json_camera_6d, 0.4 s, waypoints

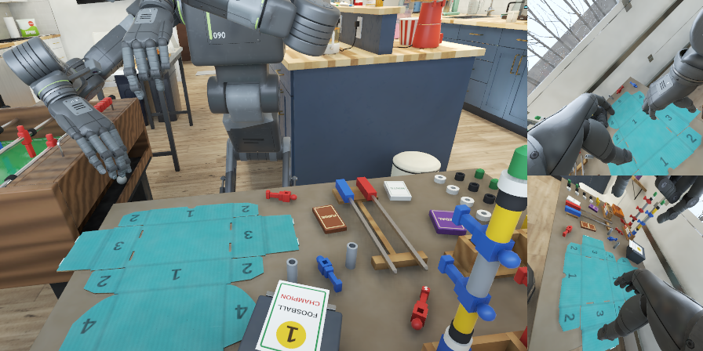R -320 -26 646, 4 87 49, 86 21 -46, 88, tips 15 -3 125, 21 98 126, 4 101 126, -12 99 122, -28 97 106. L -212 -161 588, 5 90 43, 11 -43 90, 50, tips 15 0 125, 15 -86 122, 6 -44 74, -10 -40 66, -21 -39 60. Base. Camera 450, -5 -87 -48
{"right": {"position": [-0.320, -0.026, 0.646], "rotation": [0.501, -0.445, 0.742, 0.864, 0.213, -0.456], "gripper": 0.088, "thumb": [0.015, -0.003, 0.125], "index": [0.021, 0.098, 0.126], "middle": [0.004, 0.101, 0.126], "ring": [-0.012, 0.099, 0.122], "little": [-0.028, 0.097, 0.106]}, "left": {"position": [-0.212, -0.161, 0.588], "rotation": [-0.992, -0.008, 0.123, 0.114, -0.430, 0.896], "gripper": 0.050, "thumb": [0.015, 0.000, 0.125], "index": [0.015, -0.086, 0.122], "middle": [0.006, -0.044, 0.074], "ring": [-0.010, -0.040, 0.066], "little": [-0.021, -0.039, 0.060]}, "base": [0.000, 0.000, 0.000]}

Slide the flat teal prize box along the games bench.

{"right": {"position": [-0.266, 0.046, 0.644], "rotation": [0.370, -0.465, 0.804, 0.928, 0.150, -0.340], "gripper": 0.077, "thumb": [0.015, 0.004, 0.125], "index": [0.021, 0.094, 0.126], "middle": [0.004, 0.094, 0.126], "ring": [-0.012, 0.095, 0.122], "little": [-0.028, 0.096, 0.106]}, "left": {"position": [-0.189, -0.117, 0.656], "rotation": [-0.993, -0.006, 0.122, 0.116, -0.351, 0.929], "gripper": 0.029, "thumb": [0.017, -0.017, 0.107], "index": [0.016, -0.076, 0.108], "middle": [0.006, -0.044, 0.074], "ring": [-0.010, -0.040, 0.066], "little": [-0.021, -0.039, 0.060]}, "base": [0.000, 0.000, 0.000]}
